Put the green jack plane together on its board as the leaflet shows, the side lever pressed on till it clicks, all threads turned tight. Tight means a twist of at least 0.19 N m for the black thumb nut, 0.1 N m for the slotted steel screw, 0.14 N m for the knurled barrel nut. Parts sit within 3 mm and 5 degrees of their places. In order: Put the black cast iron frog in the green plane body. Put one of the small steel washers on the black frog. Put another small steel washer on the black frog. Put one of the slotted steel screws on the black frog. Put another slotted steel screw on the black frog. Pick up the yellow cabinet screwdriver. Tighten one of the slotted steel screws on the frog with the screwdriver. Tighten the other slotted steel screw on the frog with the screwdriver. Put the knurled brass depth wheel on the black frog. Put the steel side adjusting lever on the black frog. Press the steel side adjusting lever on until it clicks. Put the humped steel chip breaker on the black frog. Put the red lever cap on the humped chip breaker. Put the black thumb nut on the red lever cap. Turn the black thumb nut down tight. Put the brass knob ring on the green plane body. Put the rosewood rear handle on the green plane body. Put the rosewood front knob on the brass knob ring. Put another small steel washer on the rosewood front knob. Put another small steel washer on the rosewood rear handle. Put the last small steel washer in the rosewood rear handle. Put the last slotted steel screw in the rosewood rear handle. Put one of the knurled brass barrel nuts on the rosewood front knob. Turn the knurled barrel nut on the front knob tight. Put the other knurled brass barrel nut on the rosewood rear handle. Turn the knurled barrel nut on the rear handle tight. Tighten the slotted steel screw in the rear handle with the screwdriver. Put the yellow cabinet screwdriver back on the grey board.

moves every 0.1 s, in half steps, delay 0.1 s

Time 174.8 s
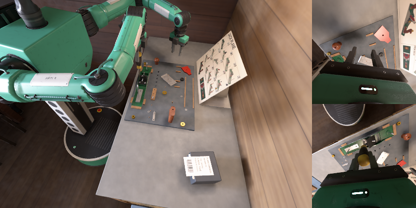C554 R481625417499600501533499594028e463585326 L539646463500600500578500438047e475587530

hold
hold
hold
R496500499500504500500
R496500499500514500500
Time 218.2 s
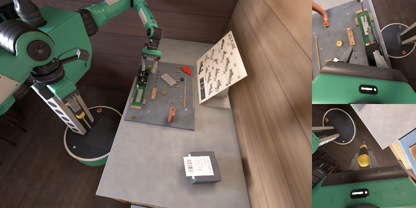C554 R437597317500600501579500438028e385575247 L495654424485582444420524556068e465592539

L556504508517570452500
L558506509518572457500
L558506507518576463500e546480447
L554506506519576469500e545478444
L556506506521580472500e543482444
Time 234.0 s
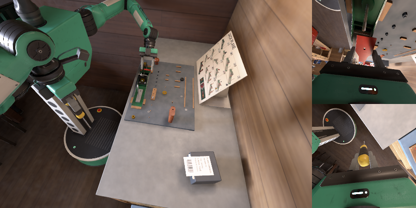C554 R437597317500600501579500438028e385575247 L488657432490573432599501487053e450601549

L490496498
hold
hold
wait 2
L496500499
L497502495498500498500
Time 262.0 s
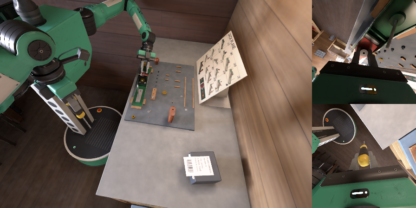C554 R437597317500600501579500438028e385575246 L486662430488571430597524508023e451602549

L499494496484576423500
L497494495485578421500
L497494495485578421500
L497494495485576421500
L497494495485578421500
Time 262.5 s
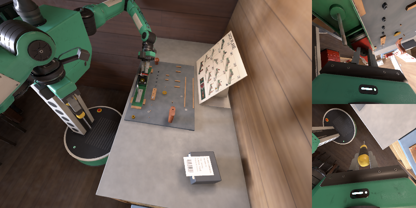C554 R437597317500600501579500438028e385575246 L487662430488571430567454442023e451602549

L495494497485578421500
L495496497485578421500
L495496497486576423500e504498501
L495496497491552449500
L496496499494520480500
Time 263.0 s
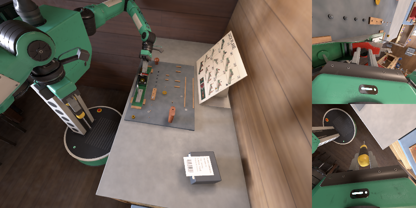C554 R437597317500600501579500438028e385575246 L487661430489571430464432437023e451603549

L496498499497504495500
hold
L496498499500500502510
hold
hold
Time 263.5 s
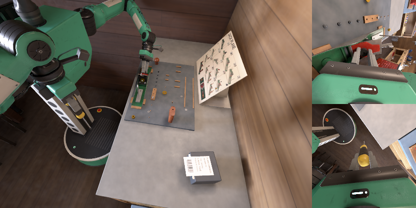C554 R437597317500600501579500438028e385575246 L487661430489570430458433439026e451603549

hold
L498498500500498502500
L498498500505474526500
L498498500510442557500
L498498500512426574500
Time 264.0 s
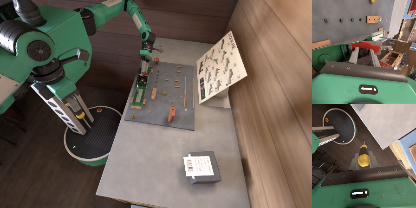C554 R437597317500600501579500438028e385575247 L487661430489570430488429431033e451603549

L498498500512422576500
L498498500512422576500
L498498502511424578500
L498498502513424579500e506494499
L498498500513422579500
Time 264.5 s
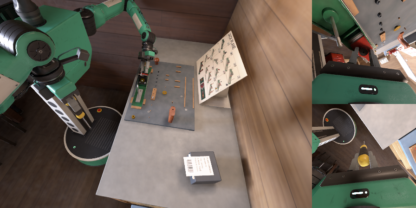C554 R437597317500600501579500438028e385575247 L487661430489570429573458446033e451603549

L498498500513422579500
L496500501513424579500
L498498500513422579500
L498498500513422579500
L498498500512422576500
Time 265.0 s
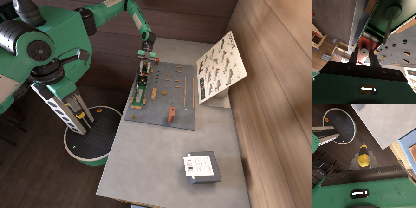C554 R437597317500600501579500438028e385575246 L487661430488570430595529514033e451602549

L498498500511422578500e504494499
L498498500511424578500
L498498500513424579500
L498500502513422579500
L498498502514422577500
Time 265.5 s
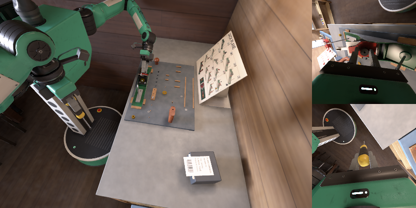C554 R437597317500600501579500438028e385575246 L486661430488570430520571567033e451601548

L498498500511422578500
L498498500511422578500
L498498502514424577500
Re502500502 L498498500514424577500e505492497
L498498500511422578500
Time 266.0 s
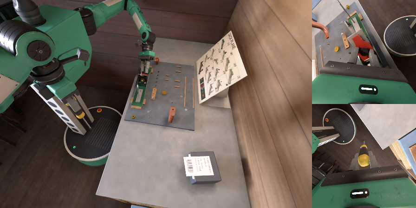C554 R437597317500600501579500438028e385575246 L486661430488570430419534547033e451601549

L498498500511422578500
L498500502513422579500
L498498500512424576500
L498498500507448551500
L498498500504480519500
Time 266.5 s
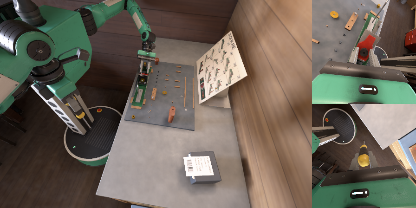C554 R437597317500600501579500438028e385575247 L487661430489570429406469485033e451600549

hold
L498498500500500500500
L498498502500500500467
hold
L498498500
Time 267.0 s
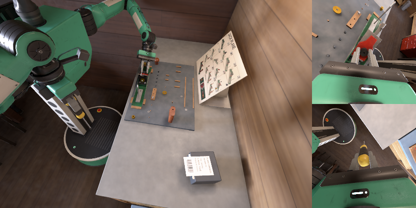C554 R437597317500600501579500438028e385575247 L487661430489570429407468483023e451600549

hold
L498498500498502498500
L498498500496526472500
L498498500491558441500
L498498500488574426500e507498497
L498498500487576421500
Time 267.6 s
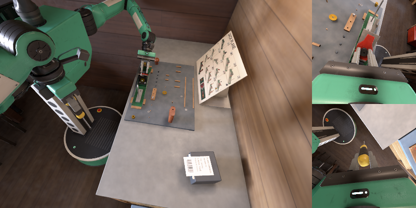C554 R437597317500600501579500438028e385575247 L486661430489570429401489505023e451601549

L498498500487576421500
L500498500487578421500
L500498500487576421500
L500498498487576421500
L500498498487576421500
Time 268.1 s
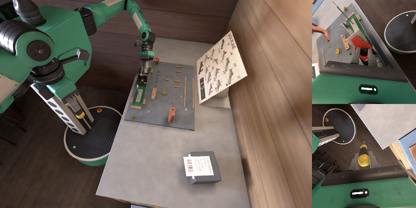C554 R437597317500600501579500438028e385575247 L486661430488570430456560567023e451601549

L500498498485578421500
L500498498485578419500e504498499
L501496496485578421500
L501496496485578421500
L501496496485578421500
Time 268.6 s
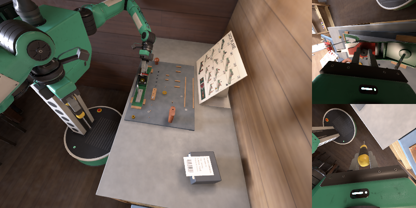C554 R437597317500600501579500438028e385575246 L486662430488571430546566559023e451601549

L501496496485578421500
L501496496485578421500
L499496496485578421500
L499494496484576423500
L499494496485578421500
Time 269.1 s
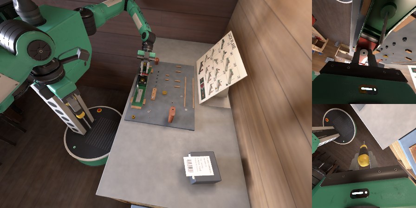C554 R437597317500600501579500438028e385574247 L486662430488571431599510493023e451602549

L499494496485578421500e504498499
L497494495485578421500
L497496495485578421500
L497496495485578421500
L497496497485578421500
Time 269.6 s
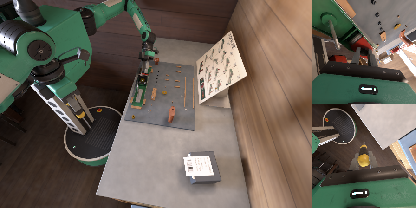C554 R437597317500600501579500438028e385574246 L487662430489571430541439432023e451603549

L497496497485578421500
L497496497486574425500
L497496497489552448500
L497498497494520480500
hold
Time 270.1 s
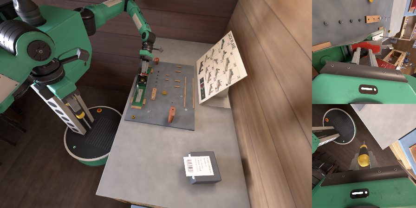C554 R437597317500600501579500438028e385575246 L487662430489571430461432438023e451603549

hold
L497498497498500502510
hold
L496498499
hold
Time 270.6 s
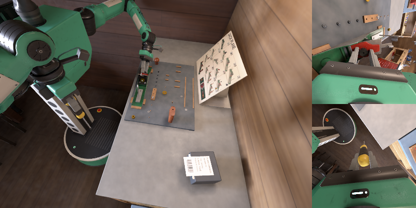C554 R437597317500600501579500438028e385575246 L487661429489570430458432439033e451603549

L498498502501486513500
Re502502500 L498498500507456542500e504492499
L498498500512432568500
L500498500513422579500
L498500502513422581500
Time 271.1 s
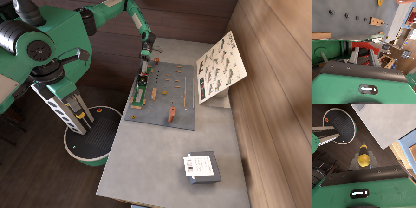C554 R437597317500600501579500438028e385575247 L487661430489570429509430429033e451602549

L498498500513422579500
L498498500513420579500
L498498500513422579500
L498498500513422581500
L498498500513420581500
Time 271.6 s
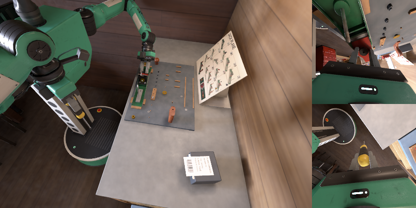C554 R437597317500600501579500438028e385575247 L487662430489570430591479464033e451602549

L498498502513420579500
Re500500500 L498498502513422579500e502492498
L498498500511422578500
L498498500511422578500
L498498500513422581500
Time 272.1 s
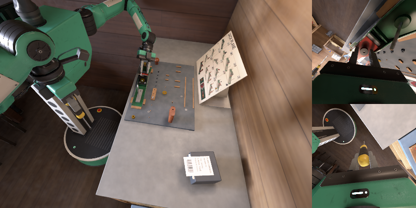C554 R437597317501600501579500438028e385575247 L487661430489570429585544530033e451602549

L498498500513422581500
L498498500513422579500
L498498502513422579500
L498498500513422579500
Re502500500 L498498500513422579500e505492497
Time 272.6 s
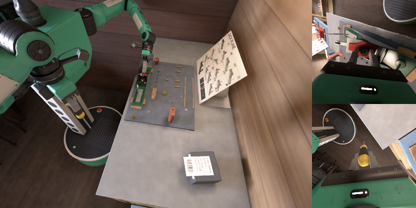C554 R437597317500600501579500438028e385575247 L486661430488570429484569571033e451601549

L498498500513420579500
L498498500513420579500
L498500502510434566500
L498500502505466534500
L498498500502490511500
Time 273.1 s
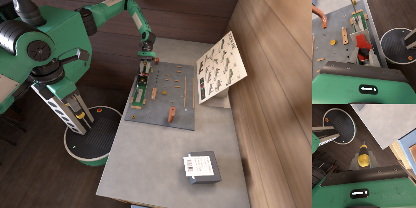C554 R437597317500600501579500438028e385575247 L487661430489570429413527540033e452601548

L498498500
hold
L498498500498500498467
hold
L500498500
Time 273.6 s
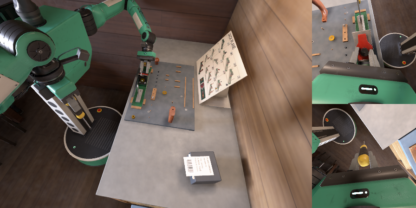C554 R437597317500600501579500438028e385575247 L486662430489570429410523536023e451601549

L500498500500500500500
L500498500499512487500
L500498500493544456500
L500498500489570430500
L500498500487578419500
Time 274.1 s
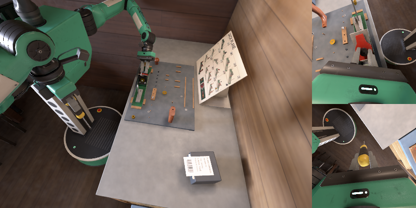C554 R437597317500600501579500438028e385575247 L486662430488570429420536549023e451601549

L500498500485582417500
L500496498485580417500e504498499
L500496498485580417500
L500496498484582417500
L500496498484582417500
